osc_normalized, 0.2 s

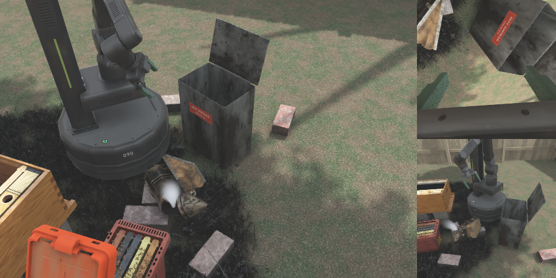R 143 -383 638, 51 13 -85, 45 80 40, 110. Camera -117 -1586 1471, 27 67 -69, 92 -40 -2

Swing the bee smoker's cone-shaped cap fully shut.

[-0.082, -0.077, -0.322, 0.014, 0.047, -0.334, -1.00]
